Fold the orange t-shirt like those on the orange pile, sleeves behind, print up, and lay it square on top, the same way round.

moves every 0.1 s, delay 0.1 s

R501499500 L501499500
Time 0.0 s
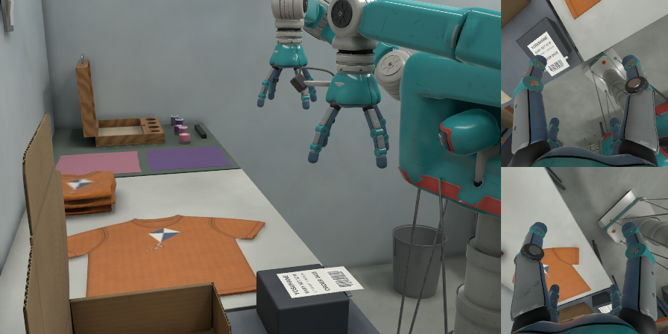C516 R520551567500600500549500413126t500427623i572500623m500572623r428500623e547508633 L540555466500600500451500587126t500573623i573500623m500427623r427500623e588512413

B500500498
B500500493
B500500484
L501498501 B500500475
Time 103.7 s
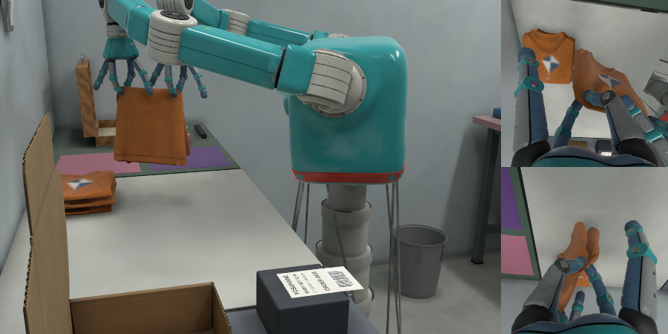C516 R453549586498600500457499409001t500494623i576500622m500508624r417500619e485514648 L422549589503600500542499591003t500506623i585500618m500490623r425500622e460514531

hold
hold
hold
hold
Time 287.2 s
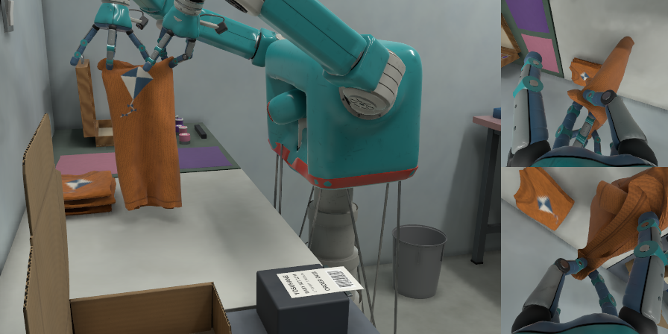C516 R422529551488598483521485403002t500496622i589500614m500512622r427500624e451505623 L455530562465589528581544462001t500506622i579500621m500492624r415500618e498488478

Rr507500502
Rr506500501
Rr506500501
Rr498500498
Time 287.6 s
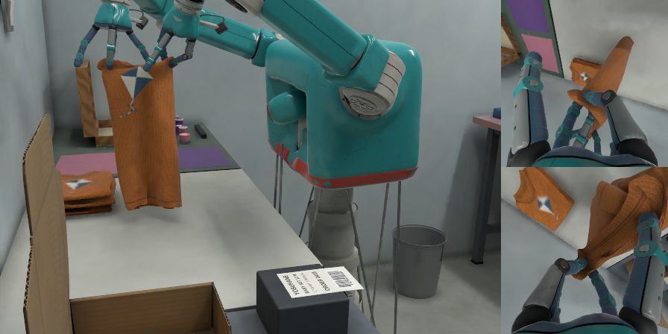C516 R422529551488598483521485403002t500496622i589500614m500512622r436500626e451505623 L455530562465589528581544462001t500506622i579500621m500492624r415500618e498488478

Rr506500501
Rr507500501
Rr509500501
Rr507500500
Rr506500500
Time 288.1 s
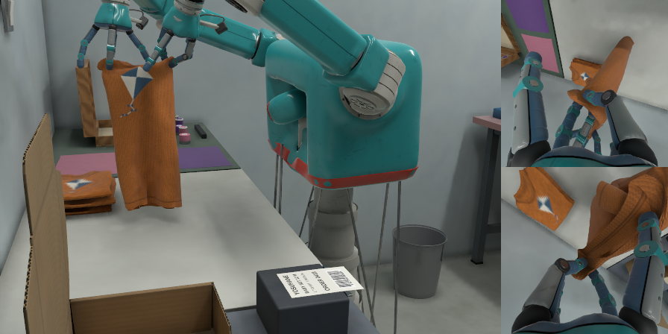C516 R422529551488598483521485403002t500496622i589500614m500512622r443500627e451505623 L455530562465589528581544462001t500506622i579500621m500492624r415500618e498488478

Rr506500499
Rr506500499
Rr505500499
Rr505500499
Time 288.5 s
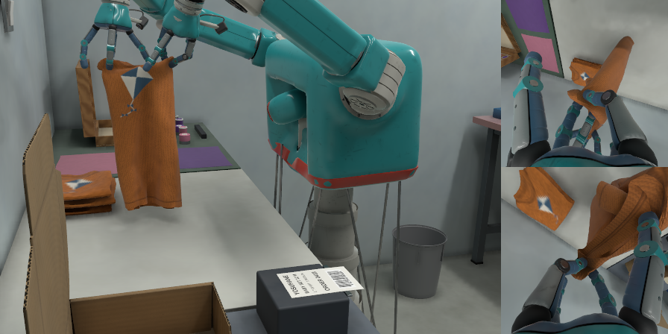C516 R422529551488598483521485403002t500496622i589500614m500512622r450500626e451505623 L455530562465589528581544462001t500506622i579500621m500492624r415500618e498488478

Rr505500498
Rr505500498
Rr505500498
hold
hold
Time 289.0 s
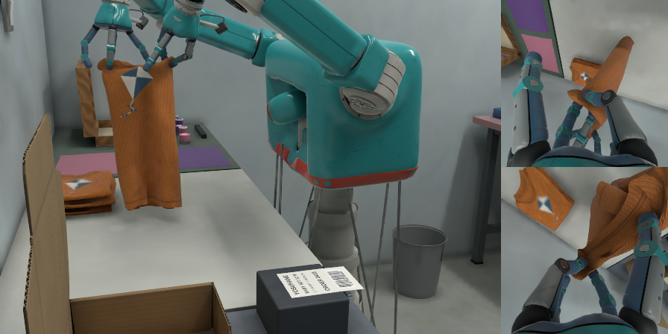C516 R422529551488598483521485403002t500496622i589500614m500512622r459500624e451505623 L455530562465589528581544462001t500506622i579500621m500492624r415500618e498488478

hold
R499495501500501501500r501500500 L500495500500501501500
R497491502 L498491499500501502500
R496489502499501502500 L497489498501502502500
R495489502499501503500 L497488499501502502500
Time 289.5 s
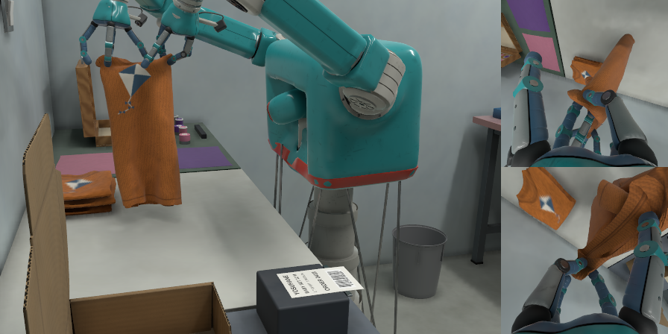C516 R421527552487598483520485403002t500496622i589500614m500512622r460500623e451504623 L454527561464588529580546461001t500506622i579500621m500492624r415500618e498488478

R494488504499502503500 L496488499501502503500
R494487504499502502500 L495487500501502503500
R493487504499502502500 L494488500501503503500
R493488504499502503500 L494489500501503504500
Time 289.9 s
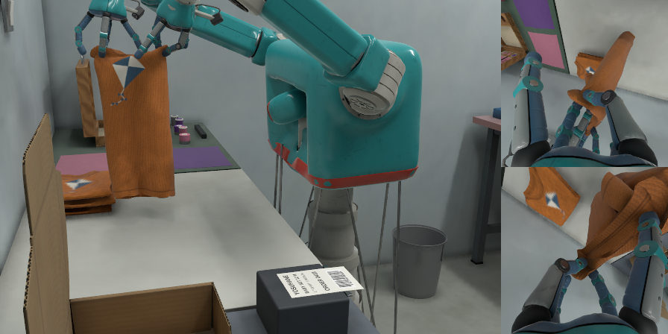C516 R418522553484597482518485403002t500496622i589500614m500512622r460500623e452502623 L451523561461587532577549459001t500506622i579500621m500492624r415500618e499487477

R492490505499502503500 L494489500501503504500
R491491506499501503500 L493490501501503504500
R490493507500501503500i501500499 L492493502502502504500
R489494508500501503500 L492495503503501504500
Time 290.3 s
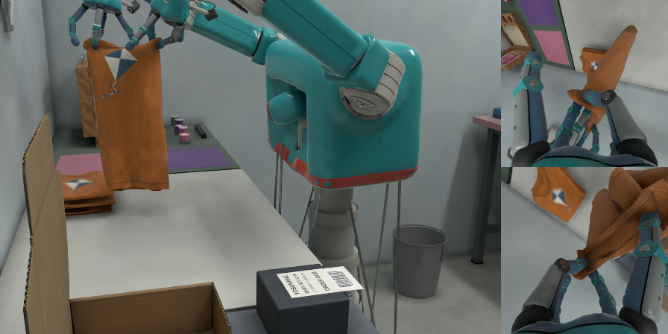C516 R414519556480596481517484403002t500496622i590500614m500512622r460500623e453500624 L448519561458584535572554456001t500506622i579500621m500492624r415500618e498488477

R487494510500502502500 L490495505503501504500
R486495511500502502500 L488495507503501504500
R485495512500501503500 L487495510503501505500
R484496512500501503500 L486495512503501505500
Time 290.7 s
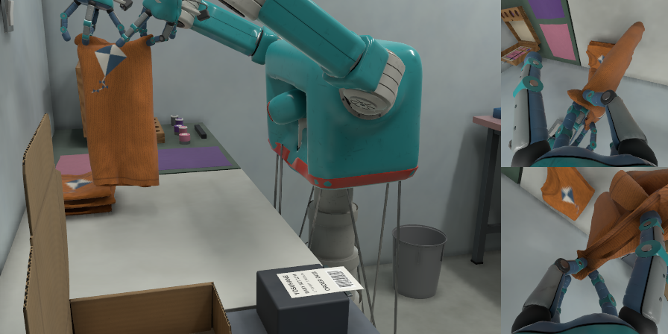C516 R408517560476595482516485402002t500496622i590500613m500512622r460500623e453499625 L442517564454579540568560458001t500506622i579500621m500492624r415500618e497489478

R484496514 L485495514504502505500
R483496515501501502500 L483496515504502505500t500475480
R482496516501501503500 L482496516504501505500
R482496516500501503500 L482496518504501505500
